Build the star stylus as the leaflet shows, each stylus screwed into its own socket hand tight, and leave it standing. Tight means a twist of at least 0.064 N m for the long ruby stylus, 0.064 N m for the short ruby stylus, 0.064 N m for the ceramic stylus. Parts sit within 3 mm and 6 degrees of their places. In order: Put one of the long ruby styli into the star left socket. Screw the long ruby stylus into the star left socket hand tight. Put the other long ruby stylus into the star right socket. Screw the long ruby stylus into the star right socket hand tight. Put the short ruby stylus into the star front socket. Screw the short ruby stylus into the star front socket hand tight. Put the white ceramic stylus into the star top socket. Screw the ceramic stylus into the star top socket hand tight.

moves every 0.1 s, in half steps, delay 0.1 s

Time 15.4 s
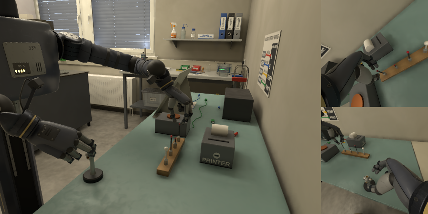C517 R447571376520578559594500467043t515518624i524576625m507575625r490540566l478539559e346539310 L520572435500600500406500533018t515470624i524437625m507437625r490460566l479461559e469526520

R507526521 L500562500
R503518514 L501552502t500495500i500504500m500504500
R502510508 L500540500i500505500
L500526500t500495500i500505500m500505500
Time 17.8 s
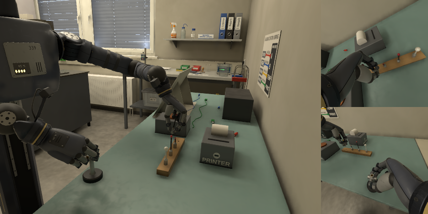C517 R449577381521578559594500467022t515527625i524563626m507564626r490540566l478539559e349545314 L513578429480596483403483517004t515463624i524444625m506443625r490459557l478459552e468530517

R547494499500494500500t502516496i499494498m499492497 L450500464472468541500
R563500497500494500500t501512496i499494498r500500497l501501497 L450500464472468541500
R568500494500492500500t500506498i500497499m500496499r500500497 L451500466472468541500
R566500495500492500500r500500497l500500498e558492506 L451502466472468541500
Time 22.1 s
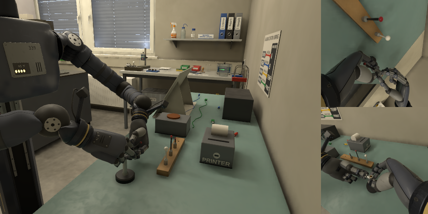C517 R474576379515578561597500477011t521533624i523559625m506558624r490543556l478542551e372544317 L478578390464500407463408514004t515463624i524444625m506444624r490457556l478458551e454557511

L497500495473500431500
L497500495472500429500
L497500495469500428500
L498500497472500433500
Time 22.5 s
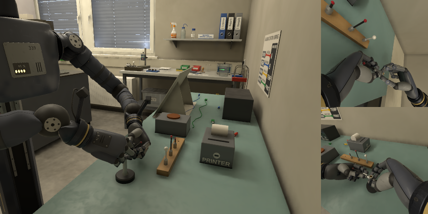C517 R474576379515578561597500477011t521533624i523559625m507558624r490543556l478542551e372544317 L478579390464501407423443529003t516462624i524444625m507443624r490457556l478458551e447561516

L500498500482500455500
L503498505490500478500
L504498507
hold
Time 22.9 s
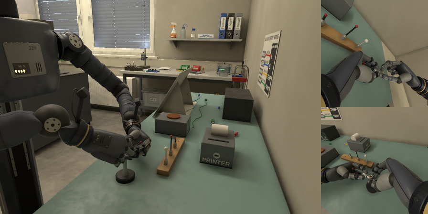C517 R474576379515578561597500477011t521533624i524559625m507558624r490543556l478542551e372544317 L478579390464500407411471534004t516462624i524443626m507443625r490457556l478458551e448559517

L503498505
hold
hold
hold
L500500496
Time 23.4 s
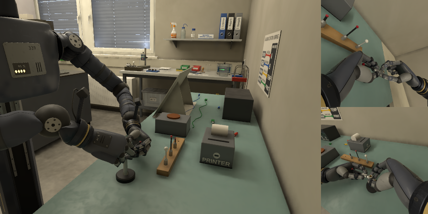C517 R474576380515577561597500477011t521533624i524560625m507558624r490543556l478542551e372544318 L478579391464500407411471534004t516462624i524443626m507443625r490457556l478458551e448559518

L499500489t500491497i498507497m499506497
L499500489503500505500t500497499i499502499m500502499
L498500492507502517500t500501500i500499500m500499500
L496500493518502549500t500502500i500497500m501497500
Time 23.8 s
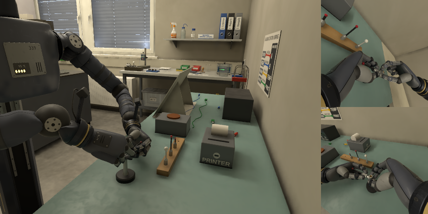C517 R474576379515578561597500477011t521533624i524560625m507558624r490543556l478542551e372544317 L478579390465500406411469534004t515462624i524443625m506443625r490457556l478458551e447560517

L499500494531500581500t500502500e503506485
L500502496539500599500
L503502498543500606500
L503502501544500608500
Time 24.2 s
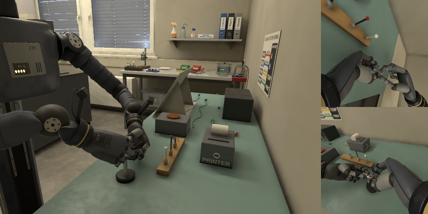C517 R474576379515578561597499477011t521533624i524560625m507558624r490543556l478542551e372544317 L478579389464499407441422523009t515465624i524440625m507440625r490457556l478458551e449560514

L503500501544502608500
L504500500544502608500
L505500497543502606500t501500500i500503500m499502501r500503510l501503509
L503500498537502591500t501500500i500505500m499504501
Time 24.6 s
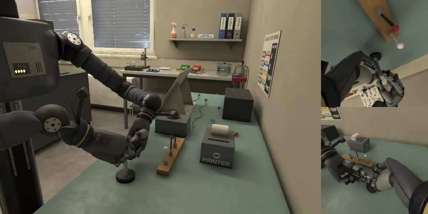C517 R474576379515578561597499477011t521533624i524560625m507558624r490543556l478542551e372544317 L478579389465500406519402493010t515466624i524440625m507440625r490457556l478458551e459555502

L502502499527500569500i500505500m499504500
L502502499513500536500i499500500m500506500
L502500499500502500500m500505500
L502502499482500455500m500505500e497498536
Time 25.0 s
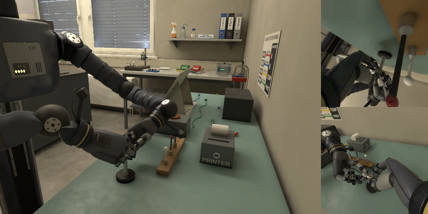C517 R474576379515578561597500477011t521533624i524560625m507558624r490543556l478542551e372544317 L478579389464500407564428475007t515467624i524443626m506445625r490460566l479461560e462554490

L502504499468500417500t500495499i500505499m500500499
L503502501460500399500t500491498i499507498m500501498r500500498l500500498
L503502501457500394500t501487496i499509497m500502497r500500497
L503500501456500392500t501487496m500503498l501500497
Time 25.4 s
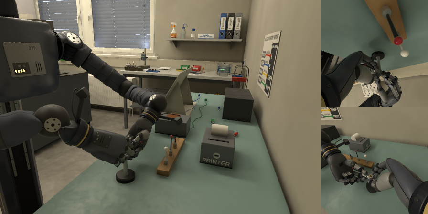C517 R474576379515578561597499477011t521533624i524560625m507558624r490543556l478542551e372544318 L478579389464500407517402493004t516465624i524443626m506448624r490460565l479461559e459555501

L503500501456500392500i498509497r500500497
L503500501456498392500t501488496i498510497m499504499r500500497l501499497e450528546
L503500501458498395500i498511496
L501498502464500410500i498512496r500500497l500500498
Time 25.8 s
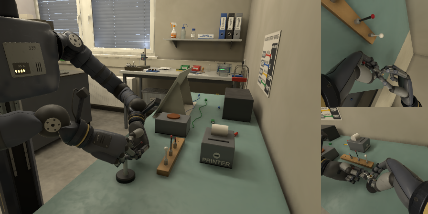C517 R474576379515578561597499477011t521533624i524560625m507558624r490543556l478542551e372544318 L478579389463500407440424523002t515463624i524442626m506449624r490460562l479461556e449560514

L501500502471498432500t501491497i498510496l500500498
L503500501483498466500t501497499i499504499m500500499r500499500l501500500
L503498501498500501500t501502500i499499500m500499500r500500502l500500501
L503498498516500546500t501503500i499498500m500497500r500500502e494508494
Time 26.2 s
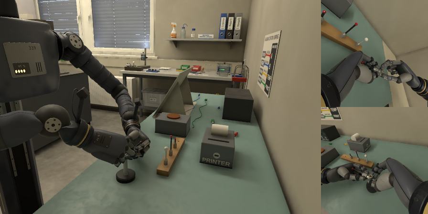C517 R474576380515577561597500477011t521533624i524560625m507558624r490543556l478542551e372544317 L477579389464500407411469534001t514462623i525442626m505450624r490460559l479460554e447561517

L503498498532498583500t501504500i499497499m500497500l500500501
L504500500541498601500i500498500e530486476
L506502499544500608500t500500501i500499500m501499500
L505502497545502610500t500499500
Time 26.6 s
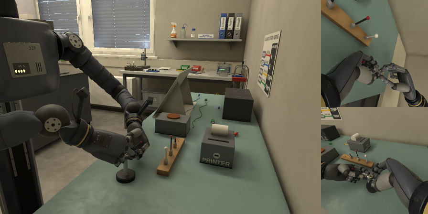C517 R474576380515578561597499477011t521533624i524560625m507558624r490543556l478542551e372544318 L477578389465499406441423523008t515465623i525438626m505445624r490460561l479460555e448561514

L503500498545502610500
L503500498545502610500t500499500
L503502498543500606500t500501501i499507499m500498501r500500505l500501504
L503502498537500591500t500502501i499508499
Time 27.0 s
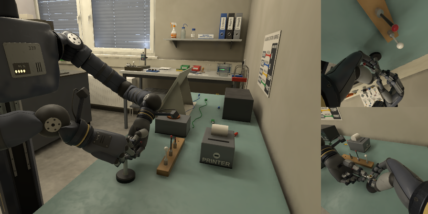C517 R474576380515578561597499477011t521533624i524560625m507558624r490543556l478542551e372544318 L478578389464500407519402493008t515465624i525438626m506445624r490460561l479460555e459555502

L503502498528502571500i499508499
L503500498513502536500t501497499i499502499m500501500
L502500499500500500500t501491497i499504498m500504498r500499499l500500499
L500500500483500457500t501486496i498506497m500506497r500500497l501500497
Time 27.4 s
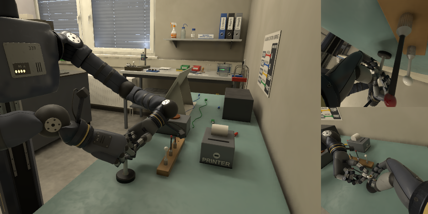C517 R474576380515578561597500477011t522533624i524560625m507558624r490543556l478542551e372544318 L478579389464500407564427475008t515467625i524444626m506444625r491460566l479461559e462553490

L500502500468500417500t501490497m500504498e486506565
L501502502459500399500t501490497r500500497l501499497
L501502502457500394500t501489496i499508497r500500497l500500497
L500502500456500392500t501487496m499504499
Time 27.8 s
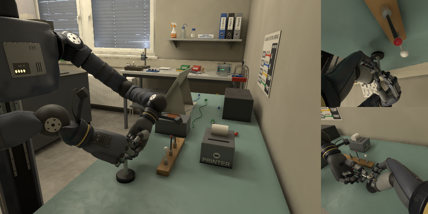C517 R474576380515578561597499477011t521533624i524560625m507558624r490543556l478542551e372544318 L478579389464500407518402493004t515464624i523443625m506446624r491460563l479461556e459555501

L501502502457500391500r499500497l500500498
L501500502456500389500r499500497l500499498e453526547
L500500500456500392500m500503498
L500502500463500409500i497510497m500505498r500499498l500499498
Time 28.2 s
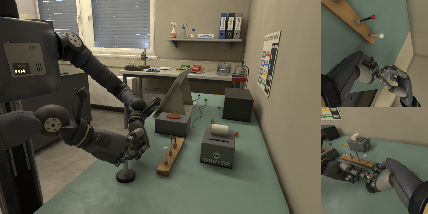C517 R474576380515578561597499477011t522533624i524560625m507558624r490543556l478542551e372544318 L478579389463501407440423523002t515463624i525443625m505446625r490460559l479460553e449560514

L501502502470498430500
L503500501482498460500
L502500499t500490497i497512496m500506497r500499499l500499499
Lt499491497i498510496m500505497
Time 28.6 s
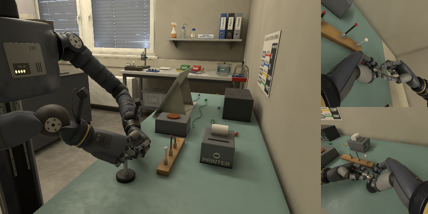C517 R474576380515578561597500477011t522533624i524560625m507558624r490543556l478542551e372544317 L478579389464500407411470534002t515462624i524443626m506446625r490459557l478459551e447561516

Lt499493498i498509497m500504498r500499499
Lt500491497i498510496r500499499
Lt500489496m500505497
Lt500488496i498511496m500506497r499499499e507492501
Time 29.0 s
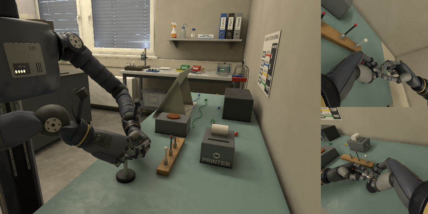C517 R474576380515578561597500477011t521533624i524560625m507558624r490543556l478542551e372544317 L478579389464500407411471534003t515463624i524443626m506446625r490458556l478459551e447561516

hold
hold
Lt500490497i497510496m500505497
Lt500489496m500506497
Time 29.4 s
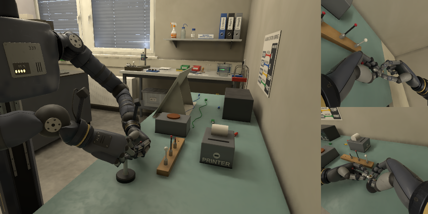C517 R474576380515578561597500477011t521533624i524560625m507558624r490543556l478542551e372544317 L477579389464500407411470534002t515462624i525444626m506446625r489457556l478459551e448560516

hold
Le505494502
hold
hold
Lt501491498m500505498
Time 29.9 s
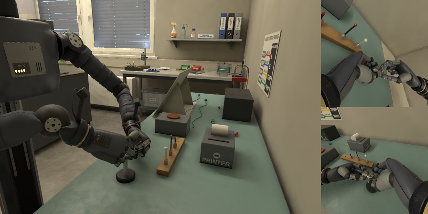C517 R474576380515578561597500477011t521533624i524560625m507558624r490543556l478542551e372544318 L478579389464500407411470534002t514462624i524444626m506446625r489457556l478459551e448559516

Lt500493498i498508497m500504498
Rt495509497i499495498m499497498r500500501 Lt500497499i499504499m500502499
R497514499t494501499i500502500m500504500r500498503l501498503 Lt500500499i500501500m500500499
R497512499t494491500i500509500m500511501r500498505l501497504 L501500502t500501500i500499500m500499500
R497510499t494488501i500511500m500514501r500498508l501498505 L504500507500500504500t500503500i500498500m500497500
Rt492486501i500511500l500499503 L505500509504500516500t500504500i500497499m500496500
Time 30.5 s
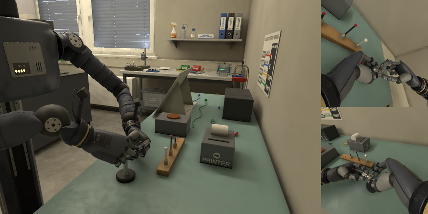C517 R474576379515578561597500477018t521532623i524565625m506565625r490541560l479540554e372544318 L477579389464500407411470534005t514464624i525442626m505444625r489457556l478459551e448559517

Ri500505500l500500502 L503500505512500534500t500508500i499491499m500490500r500501502l500501501
Rt499497500r500500502l500500502 L501500502519500551500t500508500i499489499m500488500r500502506l501502505
Rt501501500 L500502500527502565500i499492499m501491500l500501504
Rr500500501l500500502 L502500499530504570500i500498500m501497500r501502504l501502504
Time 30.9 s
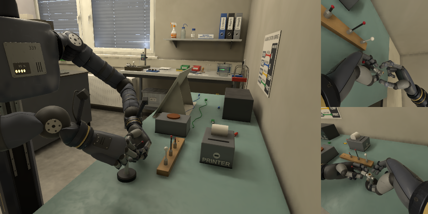C517 R474577380514578561597500477038t514520624i524573625m506573625r490540565l478539558e372544318 L478579390464498407425441530023t514472624i524432625m506433625r490459559l478460553e453554518

L504502500531506568500r500500504l501501504
L504502500525508557500t501501501r500500504l501501504
Rl501500501 L501498497518508540500i500501500l500499503
L499496498511506524500r500500502l500500501
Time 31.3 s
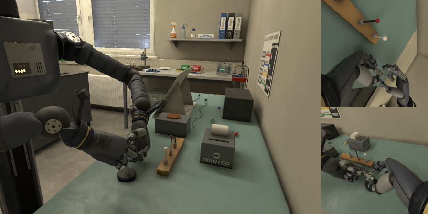C517 R474577379515578561597500477036t515521624i524573625m506573625r490540566l478539559e372544318 L479579390461499408462409517026t515474624i524432625m506432625r490460565l479461558e464541515

Ll500500501
L500500500501500502500
hold
hold
hold
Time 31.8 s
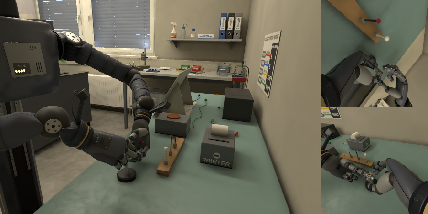C517 R474577380515578561597500477036t515521624i524573625m506573625r490540566l479539560e372544318 L479579390460499408469406515026t515474625i524432625m506432625r490460566l478461560e465541513

hold
hold
L497500499
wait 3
R499500507500512500500 L504498503502506499500
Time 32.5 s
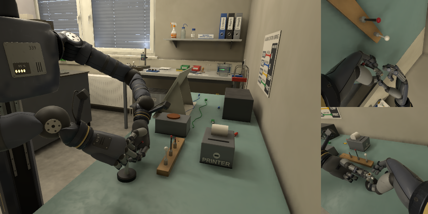C517 R474577379515578561597500477036t515521624i524573625m506573625r490540566l479539560e372544318 L478579390460499408469406515026t515474625i524432625m506432625r490460566l478461560e465541513

R501502513500524500500 L507498505502510499500
R501502518500530500500
R502500515500528500500t500503500i500497500m500496500 L501498502500502500500
R500498509499518498500t500504500i500496500
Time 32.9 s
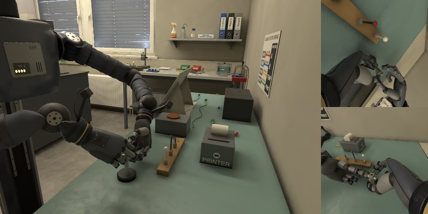C517 R474577382525578557592500460036t515522624i524572625m506573625r490540566l479539560e371549321 L479578391456500410469406515026t515474625i524432625m506432625r490460566l478461560e465541512

Rt500504500i500496500m500496500
Rt500504500i500496500m500496500
Rt500503500i500496500m500496500
Rt500503500i500496500m500496500
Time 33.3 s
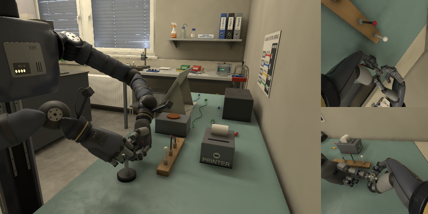C517 R474577383528578556589499455026t515526624i524567625m506567625r490540566l479539560e371552323 L479578391456500410469406515026t515474625i524432625m506432625r490460566l478461560e465541512

Rt500503500i500496500m500496500
R500500500t500504500i500496500m500496500
Rt500502500i500499500m500499500
Rt500507498i499498499m500498499r500500498l500500499
Rt501513496i499495498m500495497r500500497l500500497
Rt501514496i499494498
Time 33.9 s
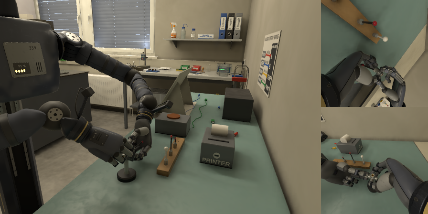C517 R475577383528578556589499455021t515528625i524564625m506564625r490540566l479539559e371552323 L479578391456500410469406515026t515474625i524432625m506432625r490460566l478461560e465541512

Rt501514496i499493498m500493497r500500497l501500497
Rr500500497l501501498
Rt502513496l501501498
Rm499493498r500500497l500500498
hold
Rr500501497l500500498
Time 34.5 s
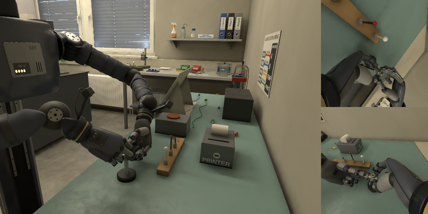C517 R475577383528578556589499455019t515530624i523564625m506564625r490540560l479540554e371552323 L479578391456500410469406515026t515474625i524432625m506432625r490460566l478461560e465541512

hold
R500498500 L500498500
R500496500r500501498l500501498
R499494498501496502500 L497496499500496500500
R499494498500492500500 L496496500500492500500
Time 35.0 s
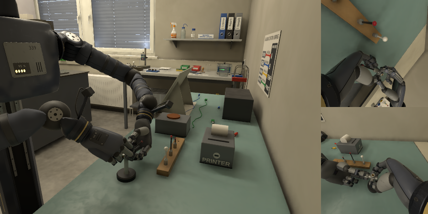C517 R475577383528578556590500456019t515530624i523564625m506564625r490541557l478541552e371552323 L479578391456500410469406515026t515474625i524432625m506432625r490460566l478461560e465541512

R500496496500488500500r500502499l500501499 L493498499500488500500
R500498496500484500500 L490498499500484500500
R499498494500482500500 L490498499500482500500
R499498494500480500500 L490500499500480500500
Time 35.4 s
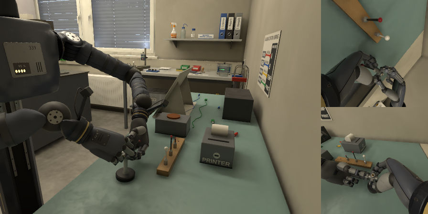C517 R474577382522578558594500465019t515530624i523564625m506563625r490543556l478542551e372549321 L478577390465500406468406512026t515474625i524432625m506432625r490460566l478461560e465539514

R500498496500482500500 L490500499500482500500
R499496494500486500500 L490500499500486500500
R500496496500490500500 L495500498500490500500
R501498497500494500500 L497500499498492501500
